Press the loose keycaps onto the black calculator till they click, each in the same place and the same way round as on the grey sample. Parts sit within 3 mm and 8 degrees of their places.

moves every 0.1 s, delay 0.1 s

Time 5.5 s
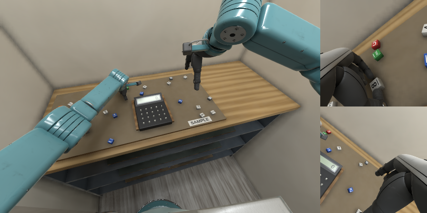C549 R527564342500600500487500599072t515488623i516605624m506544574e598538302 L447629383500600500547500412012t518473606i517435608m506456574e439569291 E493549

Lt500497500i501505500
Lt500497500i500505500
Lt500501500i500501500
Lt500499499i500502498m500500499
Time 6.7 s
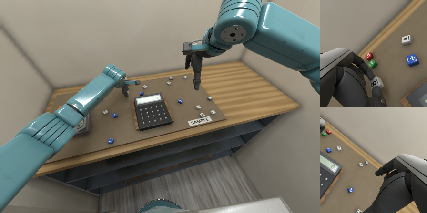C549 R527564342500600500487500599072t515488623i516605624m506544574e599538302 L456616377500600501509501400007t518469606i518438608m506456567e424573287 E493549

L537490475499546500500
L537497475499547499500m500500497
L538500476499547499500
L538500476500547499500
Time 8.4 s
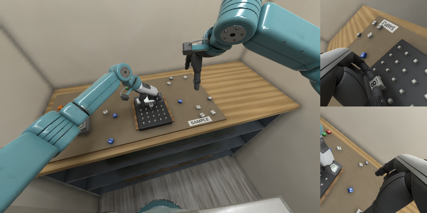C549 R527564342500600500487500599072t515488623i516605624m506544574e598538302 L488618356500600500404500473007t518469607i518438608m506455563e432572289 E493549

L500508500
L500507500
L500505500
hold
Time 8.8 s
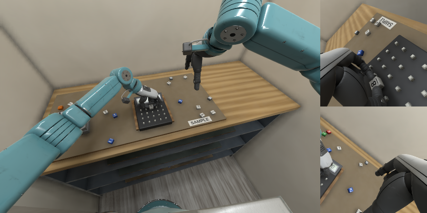C549 R527564342500600500487500599072t515488623i516605624m506544574e598538302 L488621355500600500404500473007t518469607i518438608m506455563e432573289 E493549

hold
hold
L500500500t500499499i500503499
L500501500t501500500i500501500
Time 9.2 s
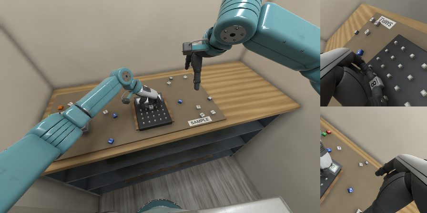C549 R527564342500600500487500599072t515488623i516605624m506544574e598538302 L488621355500600500404501473007t518469607i518438608m506455563e432573289 E493549

Lt500501500i500499500
L500501500t499502500i500498499
Lt499503500i500498500
L500499500t500503500i500497500
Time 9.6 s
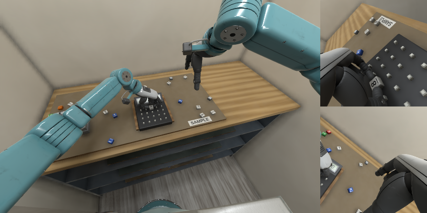C549 R527564342500600500487500599072t515488623i516605624m506544574e598538302 L488621355500600500404501473011t518471607i518436608m506455563e432573289 E493549

L499495500499500501500t500502500i500497500m500500502
L496491499499500503500m500501506
L491493497498500506500i499499500
L488498497498500507500i499500500m500500506
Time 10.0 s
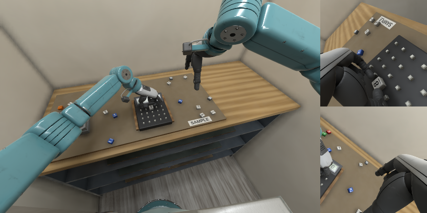C549 R527564342500600500487500599072t515488623i516605624m506544574e598538302 L486619355496600499404496473013t518473607i518433608m506456568e431571289 E493549

L491507498499500505500m500500506
L496514499
L499513499
hold
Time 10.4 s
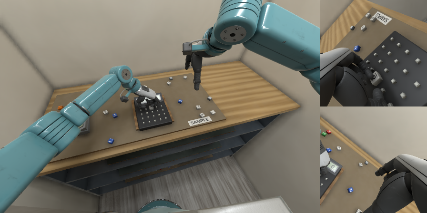C549 R527564342500600500487500599072t515488623i516605624m506544574e598538303 L484621355493600499404493473013t518473607i518435606m506456573e431572290 E493549

hold
Li499498503
Li499497504
L497505498t499505501i498491504e497498501
L497497498t499505500i498489504
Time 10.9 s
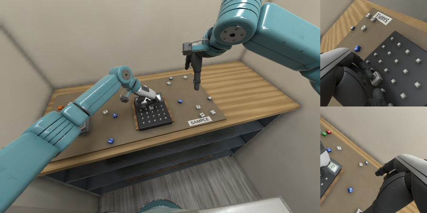C549 R527564342500600500487500599072t515488623i516605624m506544574e598538303 L484620355493600499404493473014t518474607i518434606m506456574e431571290 E493549

L498485499500500500500i498489503m500500501
L500470500501500496500i499492502
L500465500501500494500i500500499
L499473500501500495500i501504499
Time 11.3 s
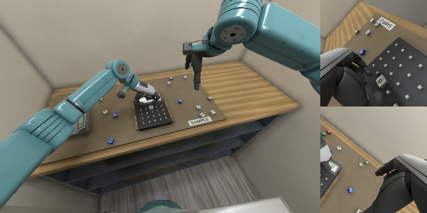C549 R527564342500600500487500599072t515488623i516605624m506544574e598538302 L484610354497600499404497473023t517478607i516423609m506456574e427569290 E493549

L500485500i501504499
L500494500500500499500
Li500501499
hold
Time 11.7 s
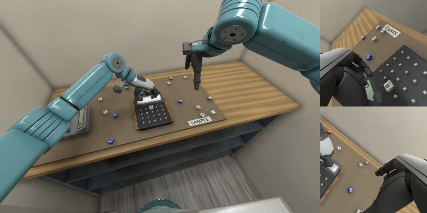C549 R527564342500600500487500599072t515488623i516605624m506544574e598538302 L484606354500600500404500473021t517478607i517428608m506456574e425568290 E493549

hold
R504498501500497500500t500505501i500495501 L496497501500496500500
R509494503500494500500t500511501i500489501 L492491503500492500500
R517489505500488500500t500512501i500488501 L484482506500485500500
R524484507500482500500t500511499i499487495 L477474508500477500500
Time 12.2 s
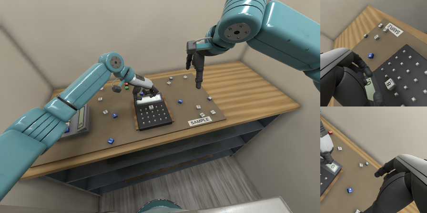C549 R529562343500600500481500598059t515496624i516597625m506544574e603538300 L482603355500600500406500465021t517478607i517428607m506456574e422568289 E493549

R533479509500476500500t500510494i500487487 L469466510500470500500
R538476510500472500500t500512486i501487483 L464459512500465500500
R541474511500471500500t500511484i501490488 L461456514500462500500
R540474512500471500500t501509488i501492495 L461456514500462500500
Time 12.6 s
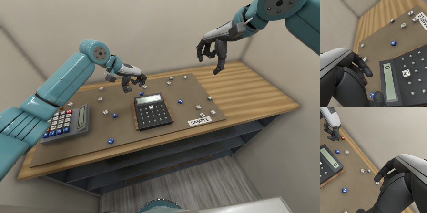C549 R544553347500600500447500585035t516511615i516578610m506544574e613537291 L468588360500600500431500427021t517478607i517428607m506456574e412563288 E493549

R535477511500474500500i500497499 L461456513500462500500
R528482508500478500500t500503498i500497500 L461456513500461500500
R520488505500485500500t500502500i500499500 L461456513500461500500
R512492503500491499500t500502500i501497499m500500499 L461455513500462501500
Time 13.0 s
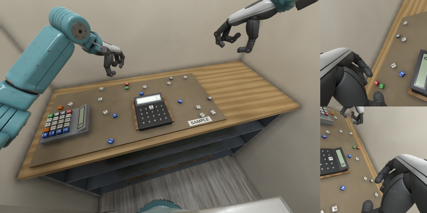C549 R557544351499600500421499561025t516518606i517573608m506544574e613535290 L451569365500600500481500402021t517478607i517428607m506456574e409552289 E493549

R505496502500496499500i500499500m500500499 L462456513500462501500e508463509
Ri500499500 L463457512500463500500e511460509
R500501500500500500500t500503499i500497499m500500498 L468462511500467500500
Rt500501500i500501500m500500501 L474469509500473501500
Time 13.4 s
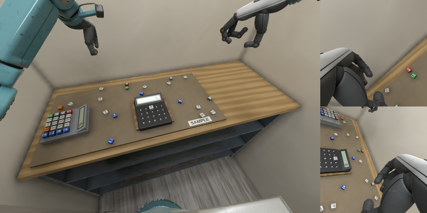C549 R559542351500600500418500557022t516520606i517571608m506544574e613535291 L435551371501600500535500406021t517478607i517428607m506456574e413537293 E493549

Rt500501500m500500501 L482479506500481501500
L489488504500488501500
R500500500 L495495502
hold
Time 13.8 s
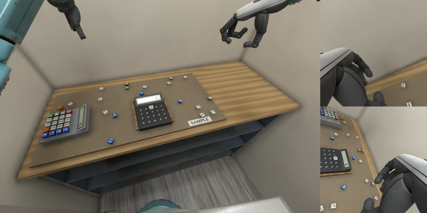C549 R559543351500600500418500557021t516522606i517572608m506544574e613535291 L428543373500600500558500418021t517478607i517428607m506456574e417530294 E493549

hold
hold
R500503501 L500503501
R500507501e499509503 L500508501e502510503
R500513501e498518505 L500513501499500500500e503518505
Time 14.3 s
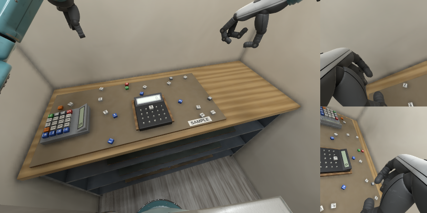C549 R559543352500600500418500557021t516522606i517572608m506544574e613536291 L428543373500600500558500418021t517478607i517428607m506456574e417532294 E493549

R500518501e498524506 L501518501e502524506
R500521501e499526506 L500521501e499527506
R500524500e499529506 L500525500e498531506
R500526500e500529505 L499527500e498533506
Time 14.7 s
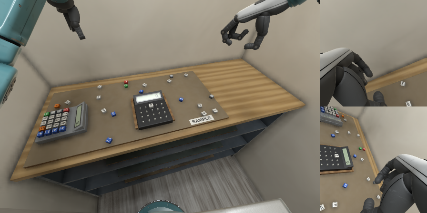C549 R560544349500600500418500557021t516522606i517572608m506544574e613539291 L428544371500600500557500418021t517478607i517428607m506456574e418536294 E493549

R500524501e500526505 L500524501e498529506
R500521501e500524505 L500522501e498526506
R500519500499500500500e500522505 L500519500e498524506
R500520500e501522505 L500520500e499525506
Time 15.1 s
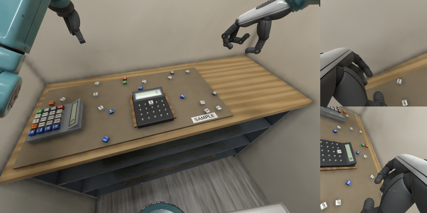C549 R560545346500600500418500557021t516522606i517572608m506544574e614542289 L429545368500600500558500418021t517478607i517428607m506456574e417539293 E493549

R500520500e501523505 L500520500e499525506
R500520500e501522505 L500520500e499524506
R500517500e501520505 L500518500e499522506
R500517500e501520505 L500518500e499522506
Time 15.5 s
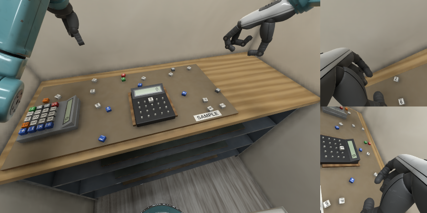C549 R561545343500600499418500557021t516522606i517572608m506544574e614543288 L429546364500600500558500418021t517478607i517428607m506456574e417542292 E493549

R500519500e501521505 L500518501e499523507
R500520501e501522505 L500519501e497522507
R500519501e501522506 L500519500e492519506
R500520500e501524506 L500520500e487516504
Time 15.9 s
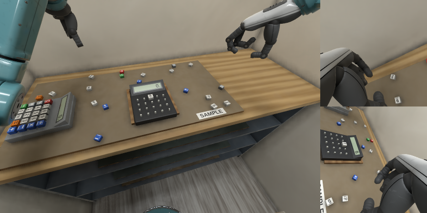C549 R561545339500600499418500557021t516522606i517572608m506544574e616544286 L430545361500600499558500418021t517478607i517428607m506456574e415542291 E493549

R500522499e501525505 L500522500e485515503
R500521500e501523505 L500521500e487514503
R500518500e501521505 L500519500e488513503
R500517500e501520506 L499517500e489512504
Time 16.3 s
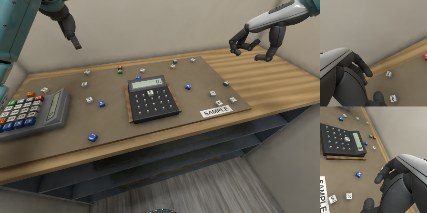C549 R562545335500600499418500557021t516522606i517572608m506544574e617545283 L430545356500600500558500418021t517478607i517428607m506456574e410540288 E493549

R500520500e501523506 L500520500e488514504
R500522500e501524506 L500521500e488515504
R500522500e501524506 L500521499e489514504
R500519499e501522506 L500519499e490513504
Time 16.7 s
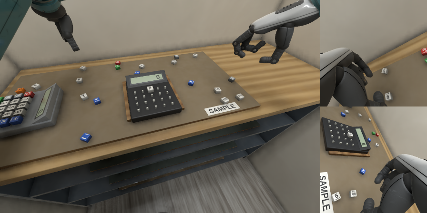C549 R562544330500600499418500557021t516522606i517572608m506544574e618546281 L431544352500600500558500418021t517478607i517428607m506456574e406537284 E493549

R500518499e501522506 L499518499e490513504
R500519499e501522506 L500518500e491513504
R500518499e501521506 L500517499e491513504
R500514499e500520508 L500513499e493512505
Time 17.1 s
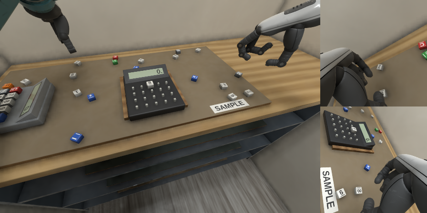C549 R563543325500600499418500557021t516522606i517572608m506544574e619546278 L431543346500600500558500418021t517478607i517428607m506456574e402533281 E493549

R500508499501500500500e499515508 L500508499e495508504
R500503499 L500503499
L500499498501500500500
hold
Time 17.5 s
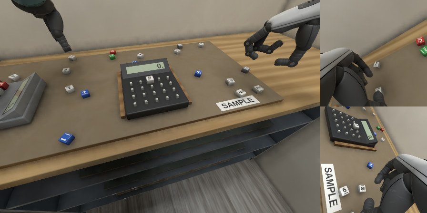C549 R563540321500600500418500557021t516522606i517572608m506544574e620544277 L432540342500600500558500418021t517478607i517428607m506456574e401529279 E493549

L500502501
hold
hold
R500500500 E503497
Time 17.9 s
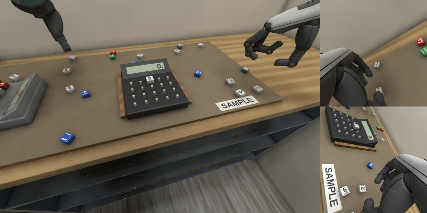C549 R563540321500600500418500557021t516522606i517572608m506544574e620544277 L432540343500600500558500418021t517478607i517428607m506456574e401530279 E493549

E514483
E527468
E530463
E522474
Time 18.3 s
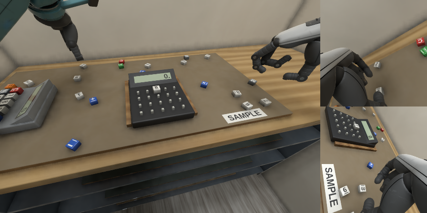C543 R571542314500600500423500564021t516522606i517572608m506544574e623547265 L442542347500600500550500414021t517478607i517428607m506456574e406532286 E498543

hold
hold
hold
hold
hold
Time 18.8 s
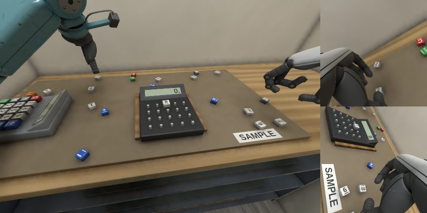C540 R574543311500600500425500567021t516522606i517572608m506544574e625548260 L447543349500600500547500412021t517478607i517428607m506456574e408533289 E500540

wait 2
Re506490491
Re510481484
Re510479483
R500500500500500500500e508481485
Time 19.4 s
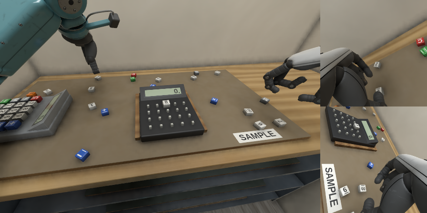C540 R574543311500600500425500567021t516522606i517572608m506544574e628542255 L447543349500600500547500412021t517478607i517428607m506456574e408533289 E500540

Re506483487
Re505483487
Re504486489
Re503488491
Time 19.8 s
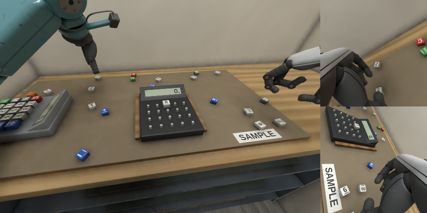C540 R574543311500600500426500567021t516522606i517572608m506544574e630535250 L447544349500600500547500412021t517478607i517428607m506456574e408533289 E500540

Re503488491
Re502486492
Re502489492
Re501489492 Le500499500
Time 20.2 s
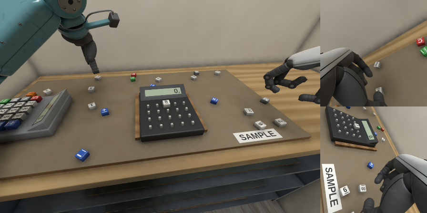C540 R574543311500600500426500567021t516522606i517572608m506544574e631530246 L447544349500600500547500412021t517478607i517428607m506456574e408533289 E500540

Re500490492
Re500490492
Re500489493
Re500490493
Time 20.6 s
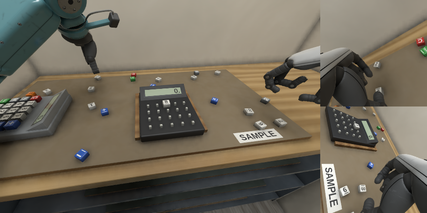C540 R575543310500600500426500567021t516522606i517572608m506544574e631525243 L447543349500600500547500412021t517478607i517428607m506456574e408533289 E500540

Re500489492
Re499488493
Re499489494
hold
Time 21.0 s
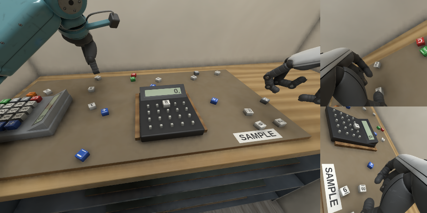C540 R575543311500600500426500567021t516522606i517572608m506544574e630520240 L447544349500600500547500412021t517478607i517428607m506456574e408533289 E500540

hold
hold
hold
hold
R495503504500499500500
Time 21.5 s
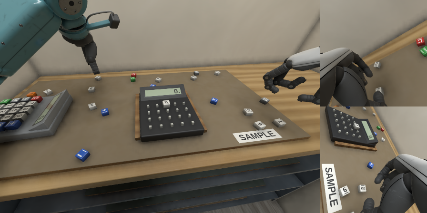C540 R575544311500600500426500567021t516522606i517572608m506544574e630520240 L446544349500600500547500412021t517478607i517428607m506456574e408533289 E500540

R488507510500498500500
R478514519500497500500e492499523
R470519526500496500500e488501533
R464523532500495500500e483500539
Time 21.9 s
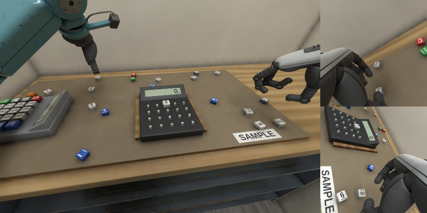C540 R568547316500600500423501564021t516522606i517572608m506544574e627519249 L446544349500600500547500412021t517478607i517428607m506456574e408533289 E500540

R460524534501494501500e478494539
R461524533501494501500
R465522530501495500500
R474516523501496500500
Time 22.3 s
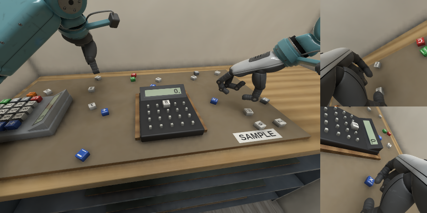C540 R552557330500600499418500557021t516522606i517572608m506544574e617517266 L446544349500600500547500412021t517478607i517428607m506456574e408533289 E500540

R484509514
R493504506
hold
R500500501
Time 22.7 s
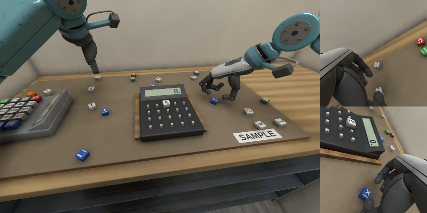C540 R546561335500600500417500555021t516522606i517572608m506544574e613518270 L446544349500600500547500412021t517478607i517428607m506456574e408533289 E500540

hold
R500500500
R500504500t501505500i501495500 L499502502500502500500
R501511500 L496504507500507500500e492497496
R501514500i501495500 L491510515499516500500e486500493
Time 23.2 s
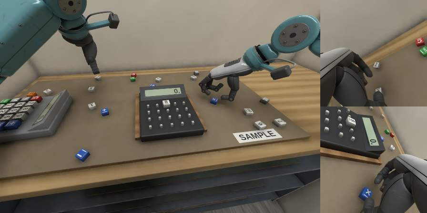C540 R546563335500600500417500555016t517525606i518568608m506544574e614519270 L446544350500600500543500410021t517478607i517428607m506456574e406533288 E500540

R501510500i500495500 L485516525500527500500e481508491
Rt500501500i500495500 L480522533500535499500
R500501501t500502500i500495500 L477525538500540499500
Rt500503500i500495500 L478524538500540499500
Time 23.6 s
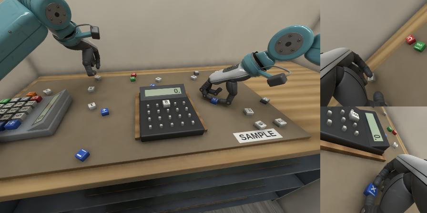C540 R546565335500600500417500555011t517528606i518563608m506544574e614519270 L439552362500600499497499400021t517478607i517428607m506456574e401537286 E500540

R500500500t501504500i501495500 L479523536501538500500
Rt500499500i500499500 L483519529501532500500
Rt500501499i500498499m500500499 L488513520501522499500
Rt500503498i500497497m500500497 L494507511501512500500
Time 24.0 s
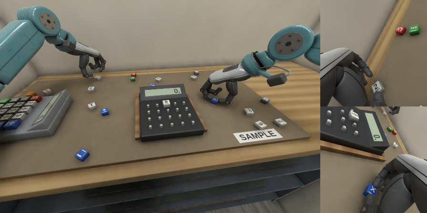C540 R546565335500600500417500555009t517528607i518561608m506544574e614519270 L431560375500600499453499412021t517478607i517428607m506456574e408537289 E500540

R500499500i501497498 L498503505501505500500
R498495498500502500500t501504499i501495498m500500497
R493487496500506500500t500503499m500500497
R485477490500513500500m500500497e495480496
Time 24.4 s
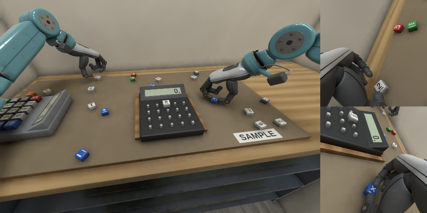C540 R545563335500600500419500559007t518530607i518561608m506544570e614518269 L431561376500600499449500414021t517478607i517428607m506456574e410536290 E500540

R475467484500522500500m500500497e490466493 Le502503500
R468466479500529500500
R464476477499533500500m500500497e478467500
R463486477500533500500e473477509
